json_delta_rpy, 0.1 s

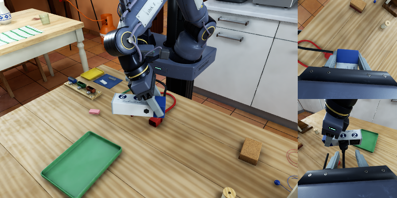R 487 190 175, 71 47 -53, 58 -81 6, 47. L 529 318 139, -21 41 -89, 84 54 5, 55. Camera 937 605 547, -62 -50 -60, -61 79 -2

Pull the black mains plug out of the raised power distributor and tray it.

{"right": {"position": {"x": 1.5, "y": 1.1, "z": -1.3}}, "left": {"position": {"x": -0.2, "y": -4.4, "z": 0.9}, "rotation": {"roll": 0.1, "pitch": -0.1, "yaw": 0.7}, "grip": 0.41}}
